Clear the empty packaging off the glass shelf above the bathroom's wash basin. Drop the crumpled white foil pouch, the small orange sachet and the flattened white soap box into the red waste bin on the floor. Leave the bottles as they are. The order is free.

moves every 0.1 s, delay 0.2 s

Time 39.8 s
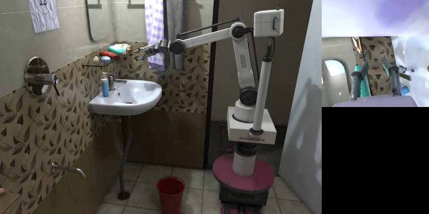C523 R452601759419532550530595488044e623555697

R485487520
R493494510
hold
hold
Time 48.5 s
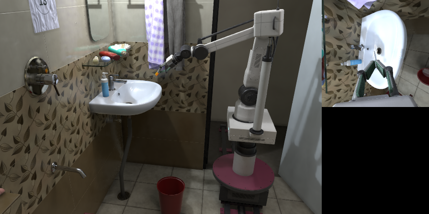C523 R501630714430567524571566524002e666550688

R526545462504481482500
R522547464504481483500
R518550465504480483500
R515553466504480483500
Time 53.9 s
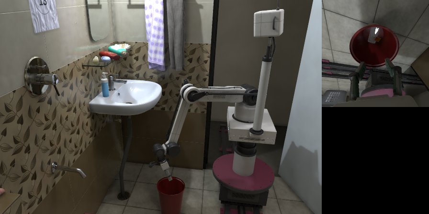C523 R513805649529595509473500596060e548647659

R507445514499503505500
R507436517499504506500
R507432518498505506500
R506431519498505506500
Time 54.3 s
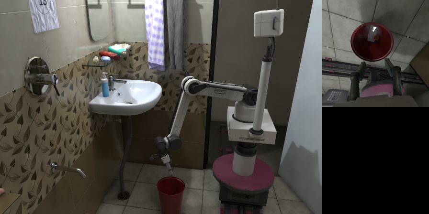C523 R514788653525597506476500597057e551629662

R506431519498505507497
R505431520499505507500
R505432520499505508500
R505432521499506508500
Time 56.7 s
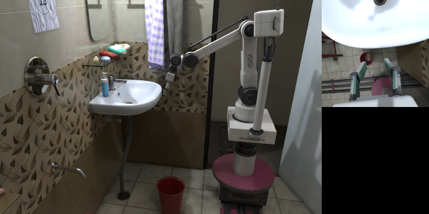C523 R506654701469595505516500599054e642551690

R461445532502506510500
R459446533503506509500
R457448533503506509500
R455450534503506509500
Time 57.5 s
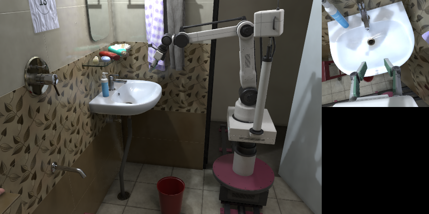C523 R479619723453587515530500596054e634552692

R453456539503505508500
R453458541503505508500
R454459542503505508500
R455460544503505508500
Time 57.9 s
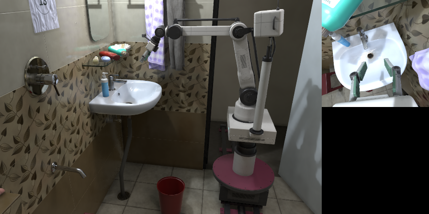C523 R464604736447582520535500594054e623555696

R457460546503505508500
R458462549504505507500
R460464551504505507500
R463466554504505507500
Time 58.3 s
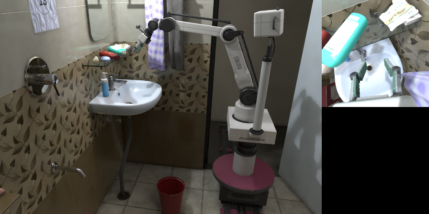C523 R450591750442577525541500591054e609560701

R467469554503504506500
R474475548503503505500
R481483538502502504500
R489490524
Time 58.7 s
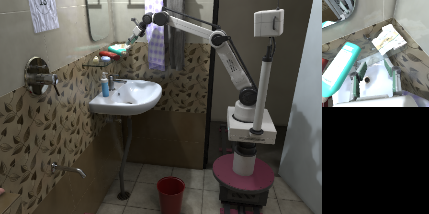C523 R439580768439573531545500589054e593570710

R494496512501501502500
hold
hold
hold
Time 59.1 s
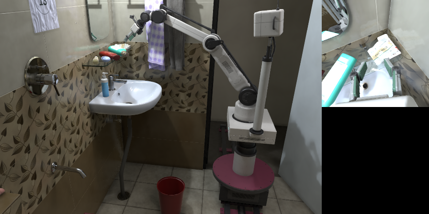C523 R436578773438571532546500589054e588575713

hold
R494507503501500502500
R488515505502500503500
R481527509503500505500
R476534511503500506500
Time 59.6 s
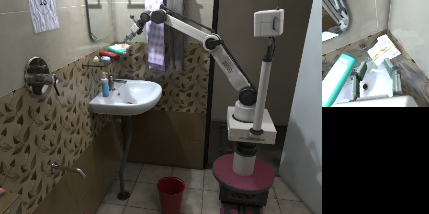C523 R435579774437570533546500589054e588575713

R478535511502500505500
R483532508501500503500
R491523505501500502500
R496514502
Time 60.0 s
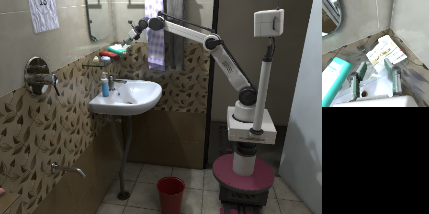C523 R428589777433565535546500589054e587575713

R499507501
R500504500
R499504500
hold
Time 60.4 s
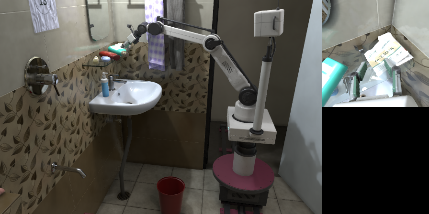C523 R427594778432564536546500589054e588575713

R499503500499500499460
R499503499499500499460
R499503499499500500460
R498503499499500500460
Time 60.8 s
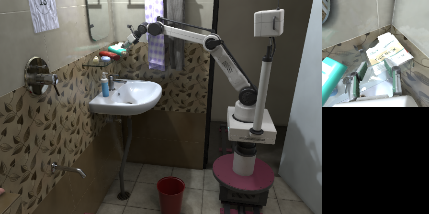C523 R427594778432564536546499589052e588575713

R498503499499500500464
hold
hold
hold
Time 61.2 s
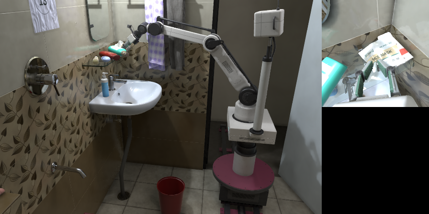C523 R427594778432564536546499589006e588575713

R499501500
R499497500
R499490500
R501483500
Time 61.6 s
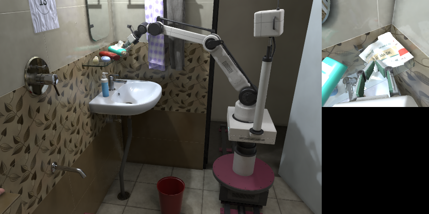C523 R427594778432564536546499589004e588575713

R503477499
R506474497
R509474495
R510478494
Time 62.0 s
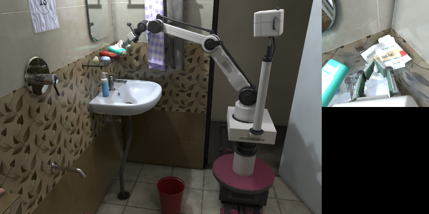C523 R427589778432564535546500589004e586576714

R510484494
R507491496
hold
hold
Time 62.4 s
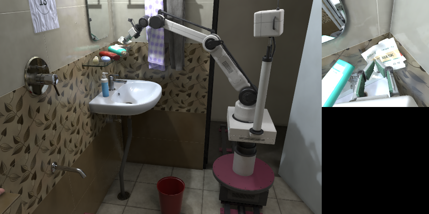C523 R430582776432564535546500589004e589574712

hold
hold
hold
hold
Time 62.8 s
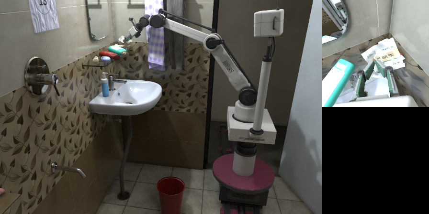C523 R431581776432564535546500589004e589574712

hold
hold
hold
hold
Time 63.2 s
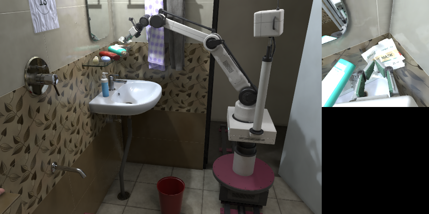C523 R431581776432564535546500589004e589574712

hold
hold
hold
hold
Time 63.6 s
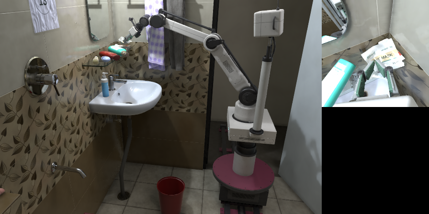C523 R431581776432564535546500589004e589574712

hold
hold
hold
hold
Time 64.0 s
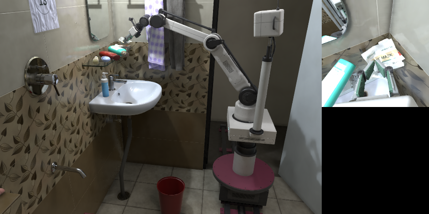C523 R431581776432564535546500589004e589574712

hold
hold
hold
hold
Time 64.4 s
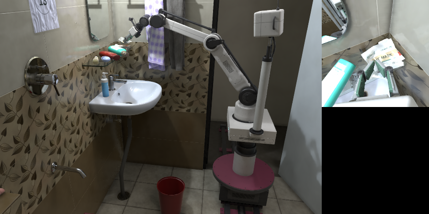C523 R431581776432564535546500589004e589574712

hold
hold
hold
hold
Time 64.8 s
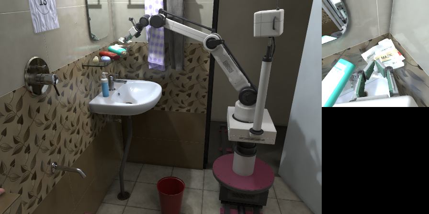C523 R431581776432564535546500589003e589574712

hold
hold
hold
hold
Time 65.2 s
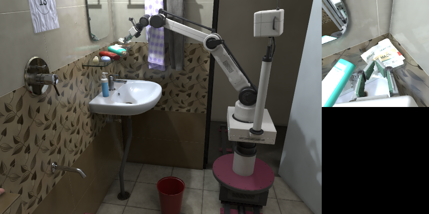C523 R431581776432564535546500589004e589574712

hold
hold
hold
hold
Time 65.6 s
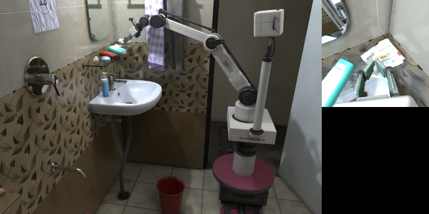C523 R431581776432564535546500589004e589574712

R506497491499500499500
R512493479499499498500
R522491463498498497500
R529492452498497496500
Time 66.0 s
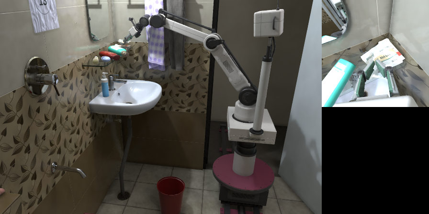C523 R432581775432565535546500589004e591572711

R536497446497496494500
R541502444497495493500
R544510446497495493500
R546516448497495493500
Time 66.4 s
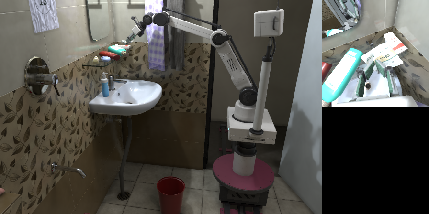C523 R442579759434568531543500590004e604563703

R547522451496495492500
R548526453496495492500
R549530456496495492500
R549533458497495492500
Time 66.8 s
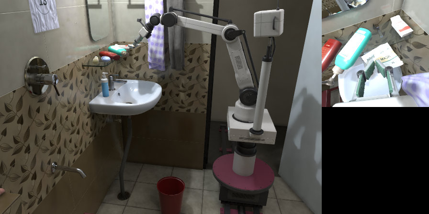C523 R457584742438574525538500593003e621555697

R549536461497495491500
R549538462497495491500
R548540464497495491500
R548542466497495491500
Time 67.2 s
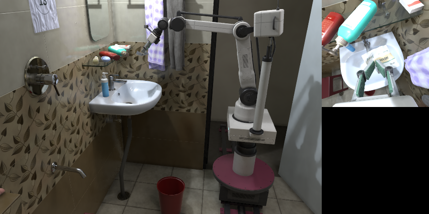C523 R473595728443580520532500595004e636551692

R546544466497494491500
R545545468497494491500
R544547468497494491500
R542549469498495490500
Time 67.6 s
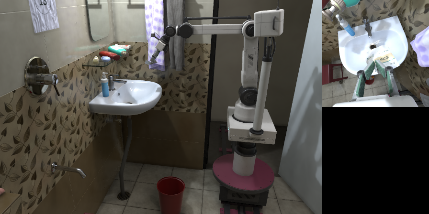C523 R489609716450585514527500596004e648550690

R541551469498495490500
R539553470498494490500
R536554470498494490500
R534556471498494490500
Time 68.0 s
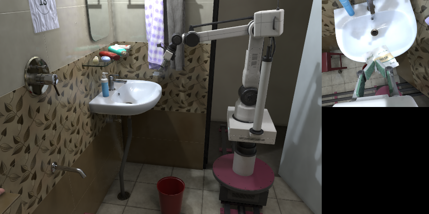C523 R503626706458590509520500598003e656550689

R530558471498494490500
R528559472498494490500
R524561473498494490500
R521562473499494490500
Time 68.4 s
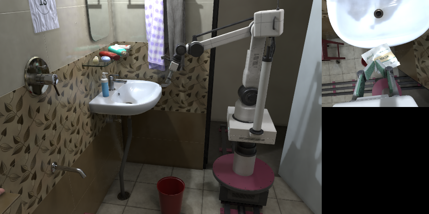C523 R514644696467594505514500599004e656550689

R518564474499494490500
R515564474499494490500
R511565475499494490500
R508566475499494490500
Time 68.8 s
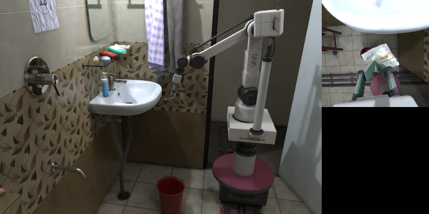C523 R521666687477597502507500600003e646550689

R505566476500494490500
R503566477500494490500
R500566477500495490500
R498567477500495491500
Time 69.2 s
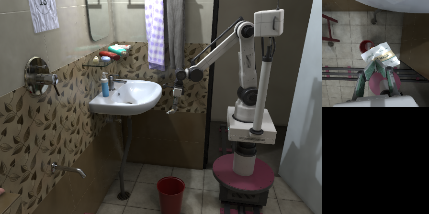C523 R523688679487599500500500600003e626554687

R496567478500495491500
R495567479500494491500
R494567479500495491500
R494567479501495491500
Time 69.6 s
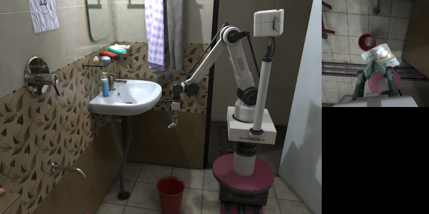C523 R523710671498600500494500600003e602563682

R494567479501495492500
R493567480501495492500
R493567480501495492500
R493567480501495492500
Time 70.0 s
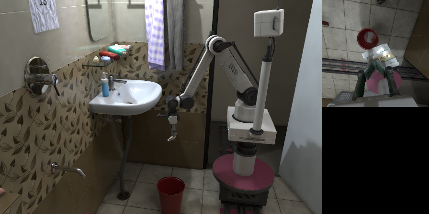C523 R521733665507600501488500599003e580579675

R494568480501495493500
R494568480501496493500
R495568480501496493500
R495567481501496493500
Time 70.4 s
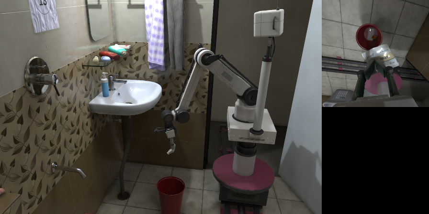C523 R518755658516599503482500598003e564599668

R496567480501496494500
R496567480501496494500
R496566480501496494500
R497564481501496494500
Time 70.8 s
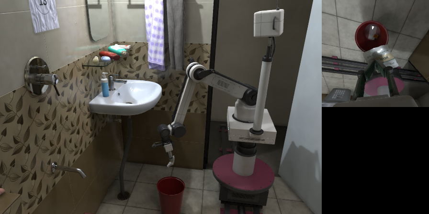C523 R517778651523597505478500597003e554621661

R497554484501497496500
R497541488501498497500
R498525492
hold
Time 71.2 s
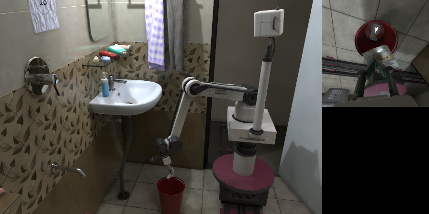C523 R515798645529595508474500596003e549641656

hold
hold
hold
hold
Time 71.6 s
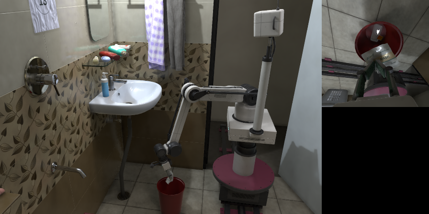C523 R515803644530595508473500596003e549645655

hold
hold
R500500500500500500540
R500500500500500500540
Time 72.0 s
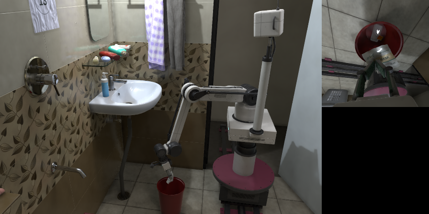C523 R515803644530595508473500596003e549645655

R500500500500500500540
R500500500500500500540
R500500500500500500540
R500500500500500500540
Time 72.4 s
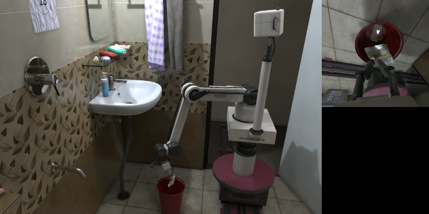C523 R515803644530595508473500596029e549645655

R500500500500500500540
R500500500500500500536
hold
hold
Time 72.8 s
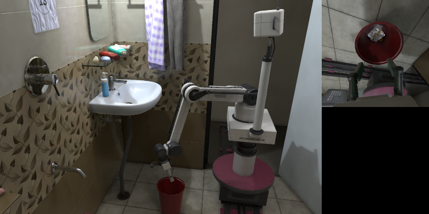C523 R515803644529595508473500596086e549645655

hold
hold
hold
hold
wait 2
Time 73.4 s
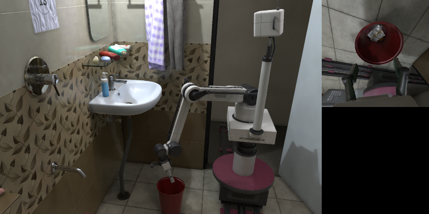C523 R515803644529595508473500596100e549645655

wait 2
R500489504500501501483
R501476508500502502466
R502459514499503503500
R503447518499504504460
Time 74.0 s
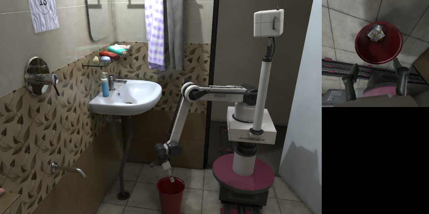C523 R515800645529595508474500597088e549641656

R503438521499506506500
R503434522499506506470
R502433523498507507500
R502433523498507507473
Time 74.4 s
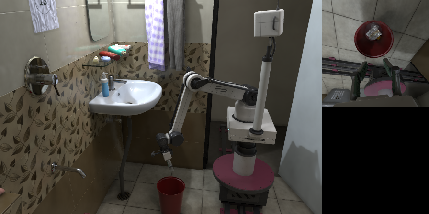C523 R516781651523597505479500598041e553621662

R502432524499507507500
R502432523499507507500
R503433524500507508500
R502433524500507508500
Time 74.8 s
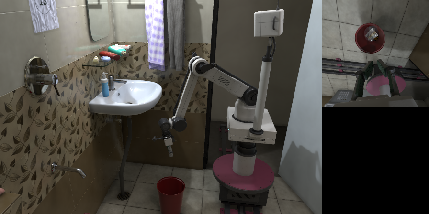C523 R517758659516599502487500599014e564599670

R503433524500508508500
R502433525500508508500
R502433525500508509500
R501434525500508509500
